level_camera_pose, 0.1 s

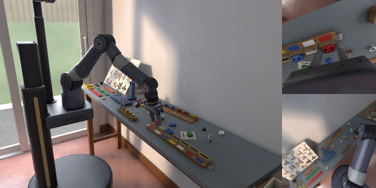R 92 527 1077, 19 97 14, -54 -1 84, 48. Base. Camera 570, 1 32 95, 100 -2 0
R523632519519597514446499584048 B500500500

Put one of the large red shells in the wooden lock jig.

R523632519519597514446499584039
